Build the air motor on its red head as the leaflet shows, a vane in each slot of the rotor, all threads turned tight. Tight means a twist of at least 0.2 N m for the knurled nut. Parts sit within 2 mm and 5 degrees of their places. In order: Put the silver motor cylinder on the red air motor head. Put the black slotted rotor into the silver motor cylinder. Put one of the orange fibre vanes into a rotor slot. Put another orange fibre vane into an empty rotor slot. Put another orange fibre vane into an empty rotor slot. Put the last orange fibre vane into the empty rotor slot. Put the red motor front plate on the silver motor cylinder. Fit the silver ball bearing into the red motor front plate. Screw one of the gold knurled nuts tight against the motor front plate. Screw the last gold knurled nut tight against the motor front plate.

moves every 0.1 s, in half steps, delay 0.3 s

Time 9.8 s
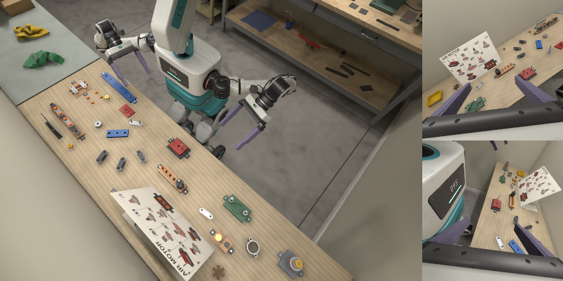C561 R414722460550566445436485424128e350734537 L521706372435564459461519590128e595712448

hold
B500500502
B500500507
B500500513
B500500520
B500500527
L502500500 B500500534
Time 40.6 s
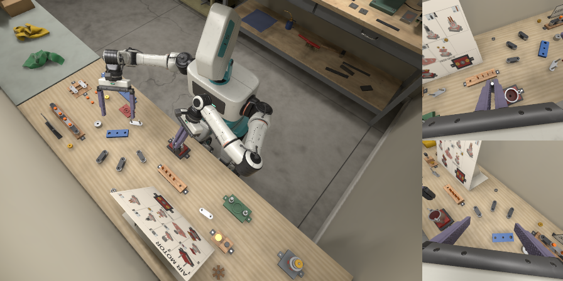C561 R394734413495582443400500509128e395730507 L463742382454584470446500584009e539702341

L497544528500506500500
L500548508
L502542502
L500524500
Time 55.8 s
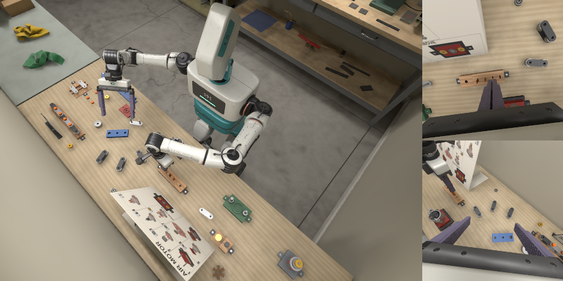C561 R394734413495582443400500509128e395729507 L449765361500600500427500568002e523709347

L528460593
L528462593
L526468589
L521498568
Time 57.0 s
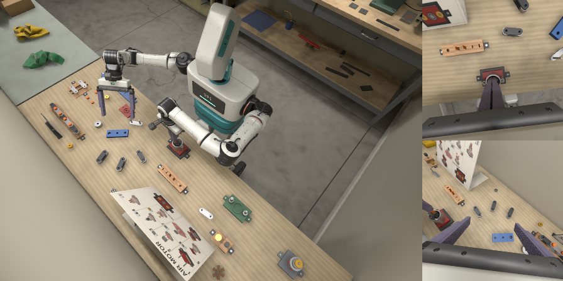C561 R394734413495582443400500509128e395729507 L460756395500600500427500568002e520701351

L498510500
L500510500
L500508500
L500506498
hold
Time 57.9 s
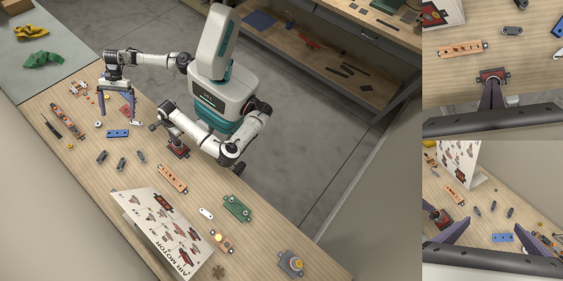C561 R394734413495582443400500509128e395729507 L459759394500600500429500570002e519702351

L502522502500496500500
L502526502
L500526500
L500524500
L500520500
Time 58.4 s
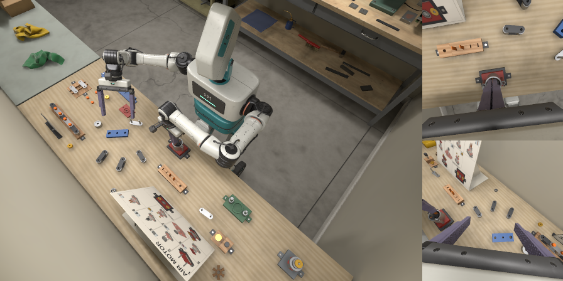C561 R394734413495582443400500509128e395729507 L459762395500600500428500569002e519703350

L500516500
L500512500
L500508500
L500504500500500500510
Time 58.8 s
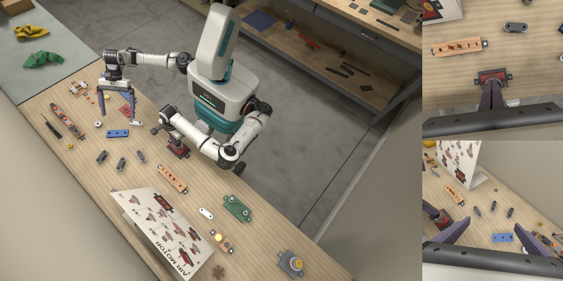C561 R394734413495582443400500509128e395729507 L459767395500600500428500569002e519706350

L500502500500500500508
hold
hold
hold
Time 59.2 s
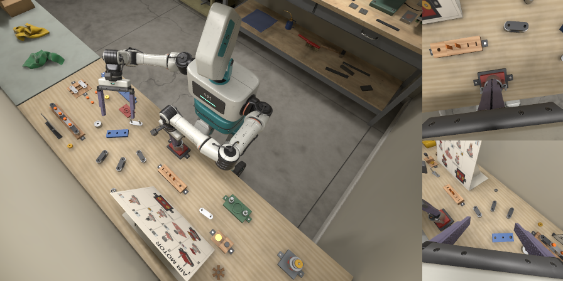C561 R394734413495582443400500509128e395729507 L459769395500600500428500569012e519707349

hold
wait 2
L500480500
L500456498
L498440488
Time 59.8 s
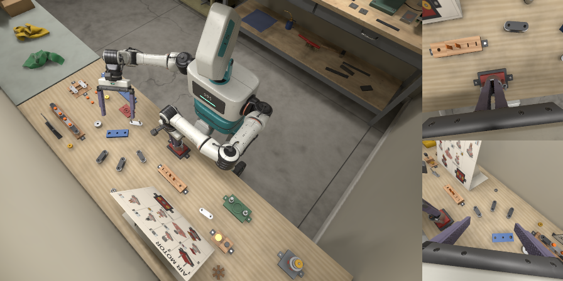C561 R394734413495582443400500509128e395729507 L459769395500600500428500569009e519707349

L497442472500500500505
L493472444
L488506418
L488524408
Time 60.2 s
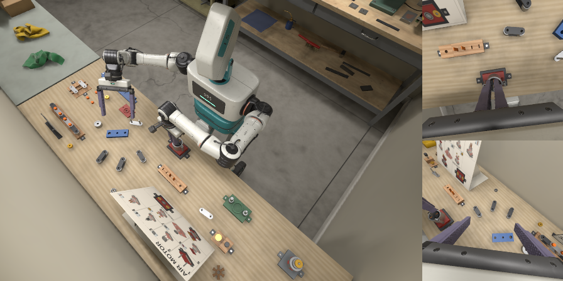C561 R394734413495582443400500509128e395729507 L459759393500600500428500569009e520703350

L488526408
L488524410
L488524414
L489530430
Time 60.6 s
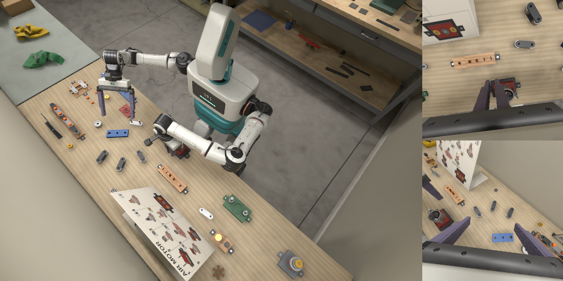C561 R394734413495582443400500509128e395729507 L457760375500600501428500569014e525704347

L493536450
L497542474
L498546490
L498536500
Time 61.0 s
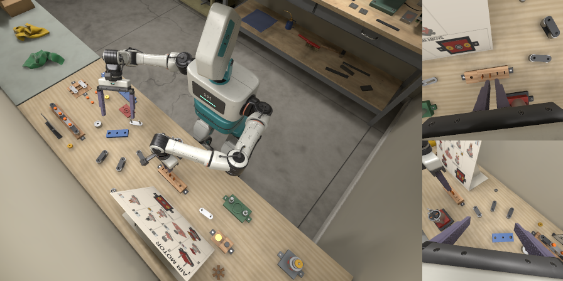C561 R394734413495582443400500509128e395729507 L455766358500600501428500569014e527709344

L500522500
L500510500
L500504500500498500500
hold
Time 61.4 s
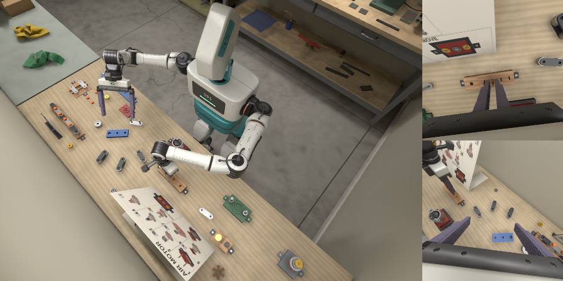C561 R394734413495582443400500509128e395729507 L454774356500600500428500569014e528713343

hold
L500498502500500500486
hold
hold
L500500500
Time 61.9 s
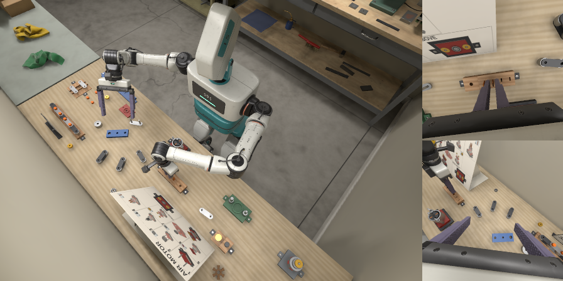C561 R394734413495582443400500509128e395729507 L454775355500600500427500568014e528714343

hold
hold
hold
hold
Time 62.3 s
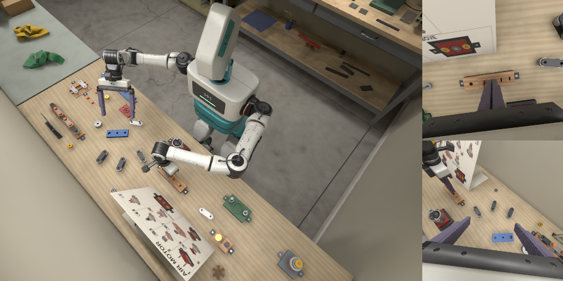C561 R394734413495582443400500509128e395729507 L454775356500600500427500569002e528714343

L500482500
L500462500
L500444500
L500434502500506500500
L502424514500524500500
L503420528500542500500
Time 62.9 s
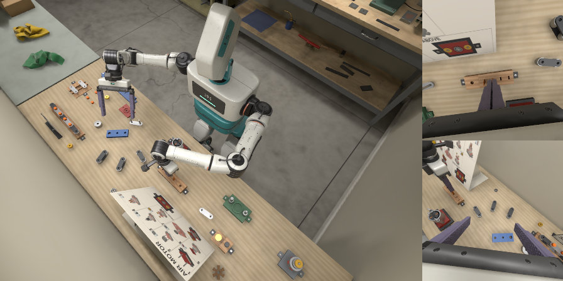C561 R394734413495582443400500509128e395729507 L454771356500600500427500568002e528712344

L503428540500556500500e494458516
L505442548500564500500e494448520
L507460558500568498500e498464516
L509474566500568500500e494470516
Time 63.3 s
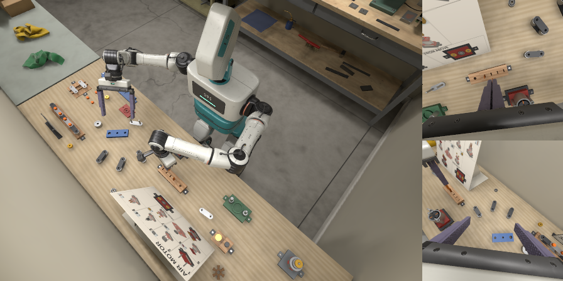C561 R394734413495582443400500509128e395729507 L455755359500600500440500580002e527704346

L509488574500568500500e494472516
L510498578500568500500
L508502580502568498500
L508502580502568498500
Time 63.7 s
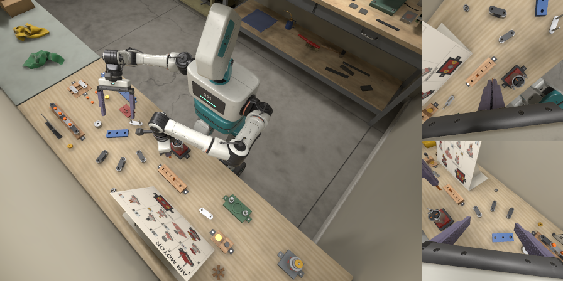C561 R394734413495582443400500509128e395730507 L456745371500600499488500599002e526695350

L508502578502566500500
L509508570502560500500
L507528550500542500500
L503546528500524500500
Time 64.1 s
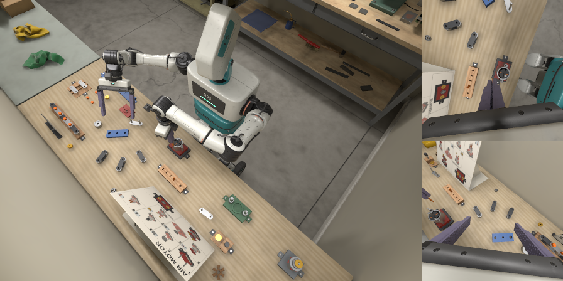C561 R394734413495582443400500509128e395730507 L458745389500600500540500592002e521694353

L500550510502510500500
L500542502
L500524498
L500508500
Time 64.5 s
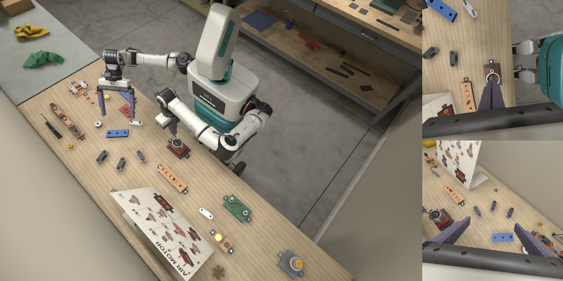C561 R394734413495582443400500509128e395730507 L459751401500600499568501573002e517697355

hold
hold
L498502500500502500500
L498506502500504500500
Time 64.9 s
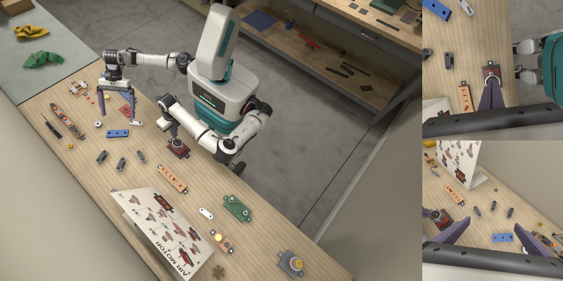C561 R394734413495582443400500509128e395730507 L459756401500600500569500573002e517700353

L498510502
L500510500500502500500
L500508500
L500506500
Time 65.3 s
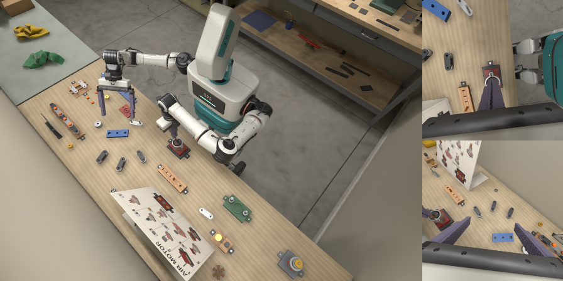C561 R394734413495582443400500509128e395730507 L459757401500600500570500572002e516700354

hold
hold
hold
L502512498500498500500
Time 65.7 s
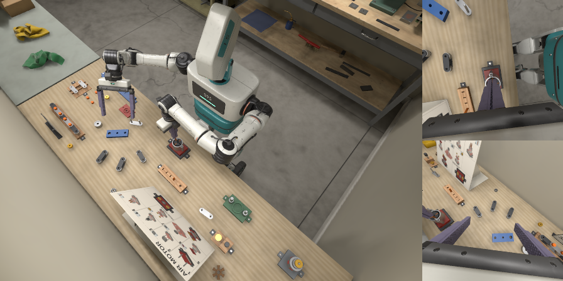C561 R394734413495582443400500509128e395730507 L459759401500600500570500571002e516701353

L502524498500496500500
L500526498500496500500
L500526500
L500524500
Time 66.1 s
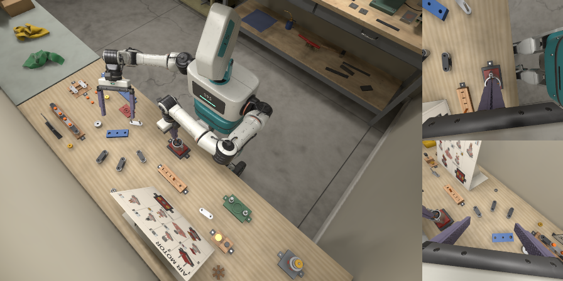C561 R394734413495582443400500509128e395730507 L459761401500600500570500572002e516702353

L500520500
L500516500
L500512500
L500506500
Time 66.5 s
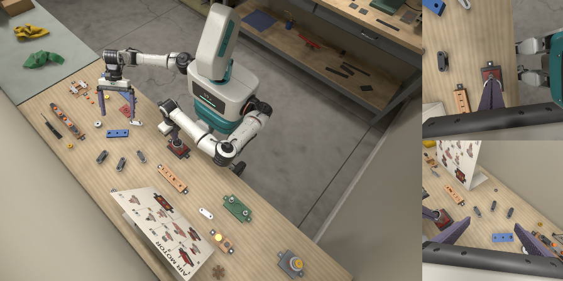C561 R394734413495582443400500509128e395730507 L459766401500600500569500573002e516705352

L500502500500500500510
L500502500500500500508
hold
hold
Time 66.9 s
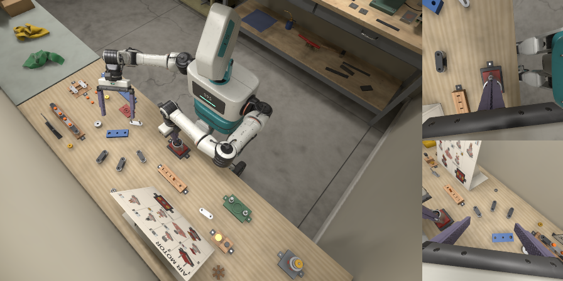C561 R394734413495582443400500509128e395730507 L459769401500600500569500573002e516706352

hold
hold
hold
hold
hold
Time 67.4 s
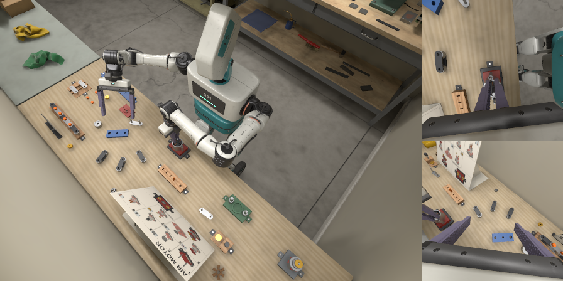C561 R394734413495582443400500509128e395730507 L459769401500600500569500573012e516706352

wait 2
L500478500
L500454498500498500500
L500440488500490500500
L500442476500478500505
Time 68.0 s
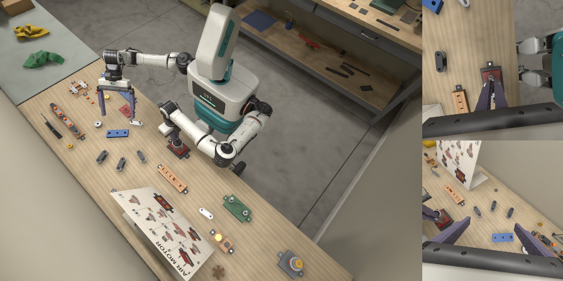C561 R394734413495582443400500509128e395730507 L459769401500600500569500573009e516706352

L499466452500458500500
L499498432500440500500
L499514424500432498500e534498479
L499518426500432498500
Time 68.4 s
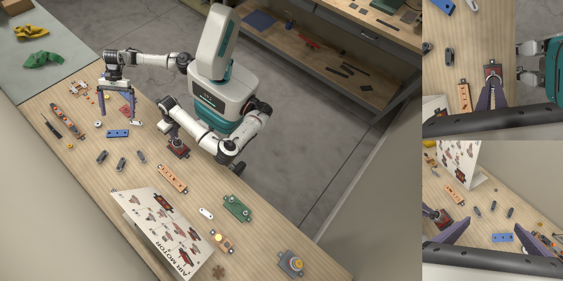C561 R394734413495582443400500509128e395730507 L459757398500600500562500578009e518700352

L499516426498432500500
L499516424498432500500
L499516424500434500500
L499516426500434500500
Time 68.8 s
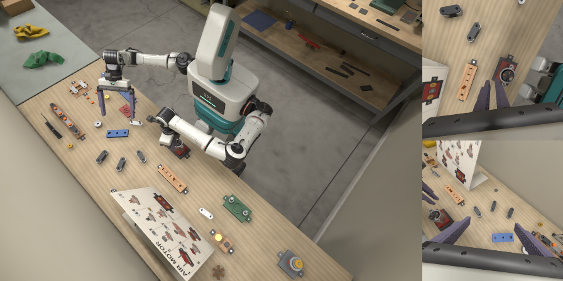C561 R394734413495582443400500509128e395730507 L459758383500600501518499598014e525700348

L499516426498432500500
L499516428498434500500
L501522438498446500500
L501530454500458500500
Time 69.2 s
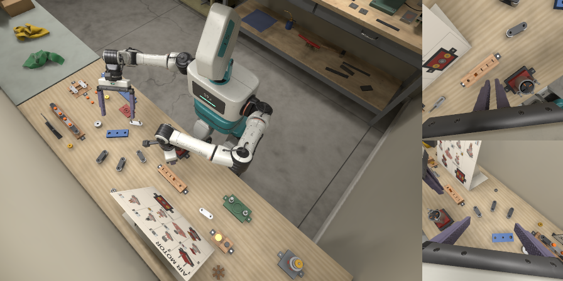C561 R394734413495582443400500509128e395730507 L459762366500600501466499594014e531702344

L501542474500476500500
L498546490
L500536500498500502500
L500524502
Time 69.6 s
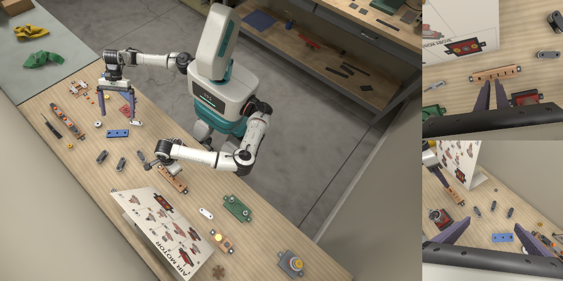C561 R394734413495582443400500509128e395730507 L459767352501600501430500571014e534704343

L500510500
hold
L500500500
hold
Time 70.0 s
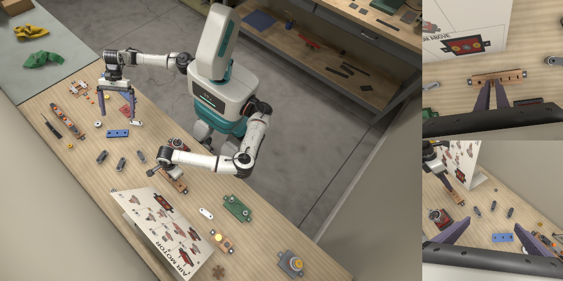C561 R394734413495582443400500509128e395730507 L459775351500600500427500569014e534708342

L500500500500500500486
hold
hold
hold
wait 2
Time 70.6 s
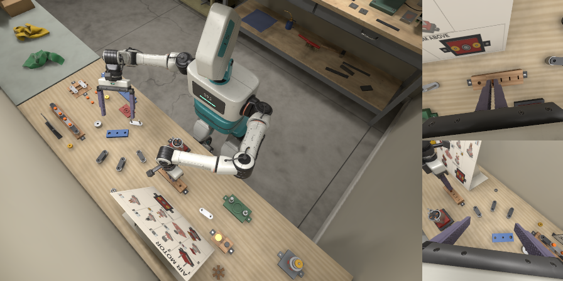C561 R394734413495582443400500509128e395730507 L459775351500600500427500569002e534708341

L500480500
L500458500
L500440500
L500428502500494498500
L502412512500476498500e496448518
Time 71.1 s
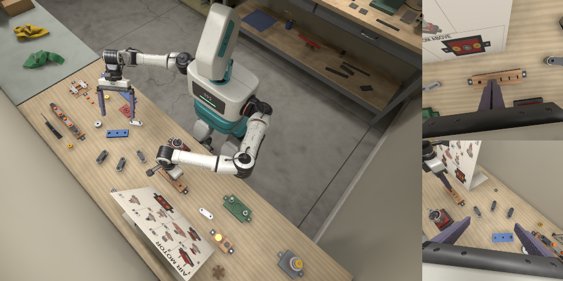C561 R394734413495582443400500509128e395730507 L459772351499600500427500569002e534707342

L504404522500458500500
L505402530500444500500
L505408538500434498500
L507422552500430498500
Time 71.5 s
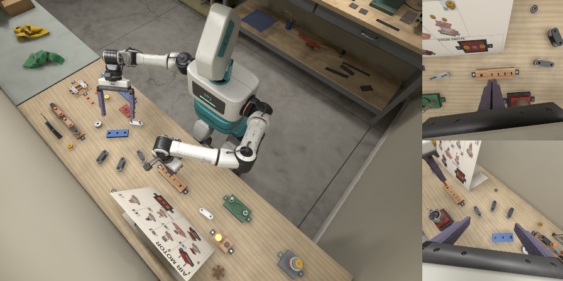C561 R394734413495582443400500509128e395730507 L459755353500600500419500559002e534699344

L509440568500430500500
L512464584500430500500
L514486594502428500500
L514508596502428500500
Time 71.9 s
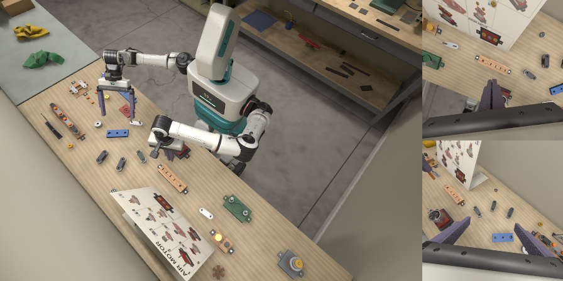C561 R394734413495582443400500509128e395730507 L461736363500600499401500512002e533687350

L514526592502430500500
L510548578502434500500
L507568560502442500500
L505572536502460500500
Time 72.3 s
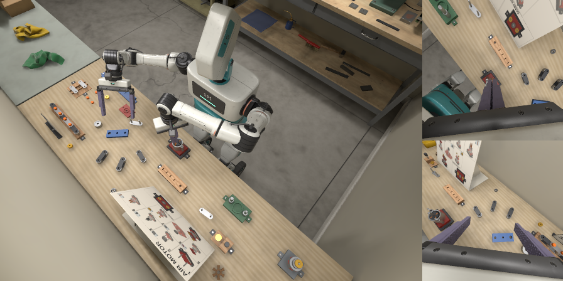C561 R394734413495582443400500509128e395730507 L464734383500600499409499459002e533679355

L504566516502478500500
L500556506
L500546502
L500526500
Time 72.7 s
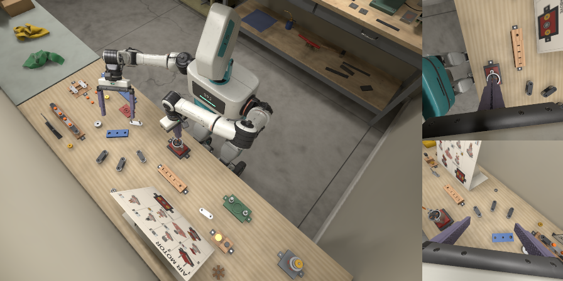C561 R394734413495582443400500509128e395730507 L466748395500600499430500429002e531677357

L500508500
hold
hold
L502502498500498500500
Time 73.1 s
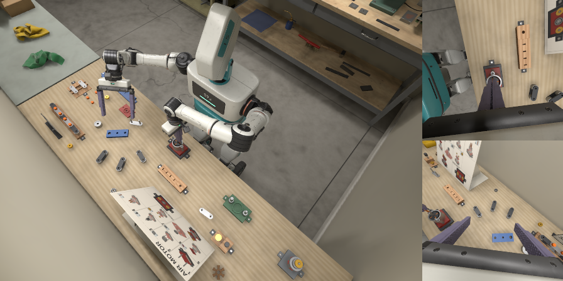C561 R394734413495582443400500509128e395730507 L466757395500600500431500428002e529680356

L502506498500496500500
L502508498
L502510498
L500508500
L500506500
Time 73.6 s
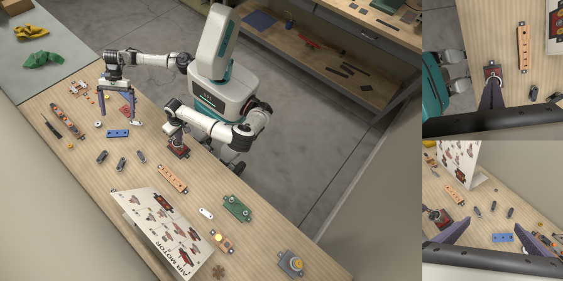C561 R394734413495582443400500509128e395730507 L466758395500600500432500426002e529681355

hold
hold
hold
L498512502500502500500e496498504
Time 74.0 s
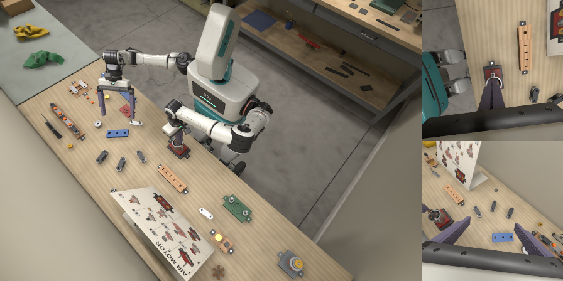C561 R394734413495582443400500509128e395730507 L466759395500600500432500426002e529681355

L498522502
L498526502500502500500
L498526500
L500524500e494502502
L500520500e496498504
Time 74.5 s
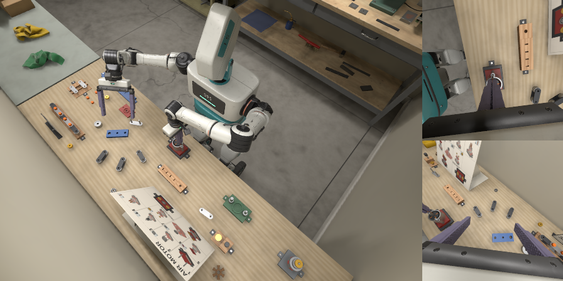C561 R394734413495582443400500509128e395730507 L466762395500600500432500427002e529681356

L500516500e498498504
L500512500
L500506500
L500502500500500500510
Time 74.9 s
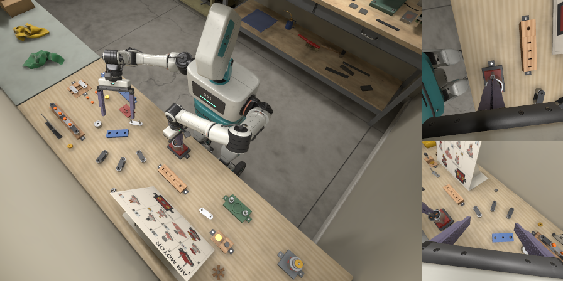C561 R394734413495582443400500509128e395730507 L466767395500600500431500427002e527682356

L500502500500500500508
hold
hold
hold
hold
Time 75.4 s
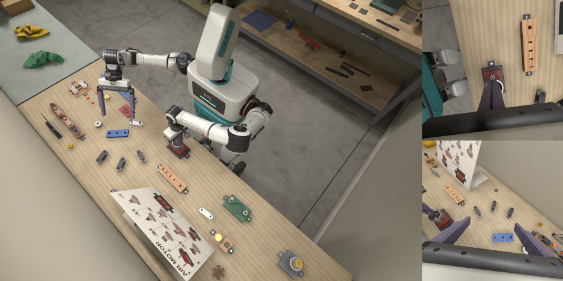C561 R394734413495582443400500509128e394730507 L466769395500600500431500427002e527682356

hold
hold
hold
hold
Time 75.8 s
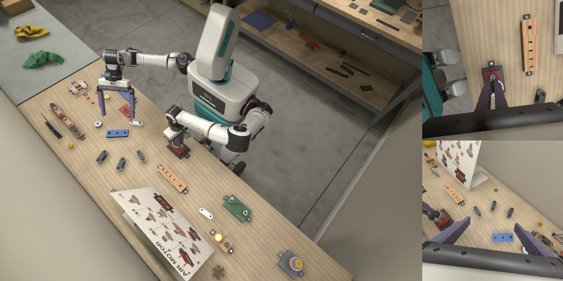C561 R394734413495582443400500509128e394730507 L466769395500600500431500427009e527682356

hold
R516492494504514496460 L500476500
R534484489508530490460 L502448498
R552478483512542484460e489454440 L514428492498504498500
R564474481514550478460e493428436 L530422487494512496500e514484504
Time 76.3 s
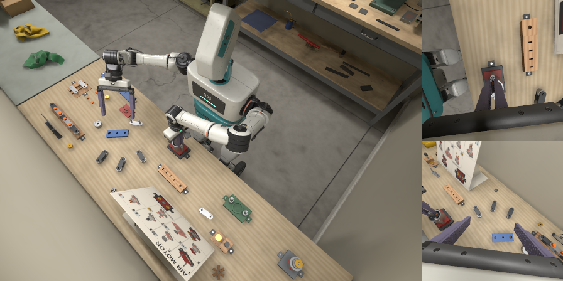C561 R394734413495582443401501511128e395730507 L466768395500600500431500427009e527682356

R570470481516554478469e501414434 L557432473488522492500e544468503
R570470481516556478500e509408436 L581446460484528490500
R568474485514556478500e519408446 L593452456480532488500
R560480489514558478500e525412460 L591454452480534488500
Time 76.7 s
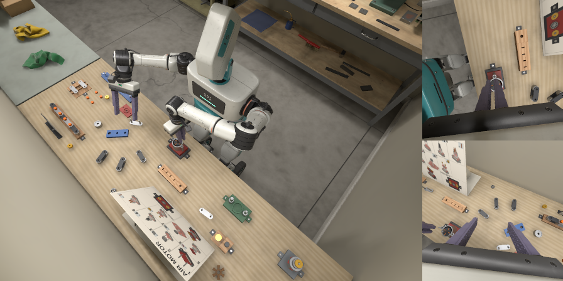C561 R407729409488588455411511544088e393720494 L470752393502600496427499432009e532678356

R544490501512560482500e526422477 L585456442478534488500
R530502513512562488500e526428497 L579462430476536488500
R505520530512562494500e524440516 L568470417476536488500
R485534544512560500500e519452534 L556476405476536490500e580504494
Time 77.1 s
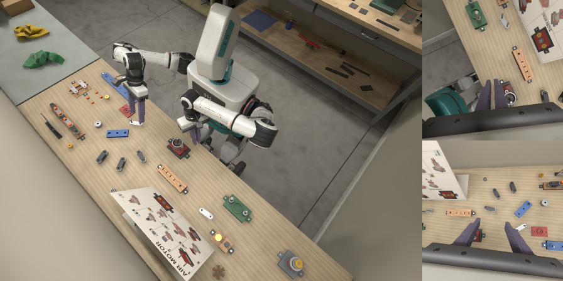C561 R421724406486595472440515579072e397700482 L490741382507598481412497453009e547672356

R463548557510556504500e513468546 L544484397476536494500e582512494
R447556567510550510500e501494548 L536490395476534496500e576530484
R439562571510546512500e493514544 L528496393476534496500e570544481
R437564569508544514500e495512544 L522498396476532496500
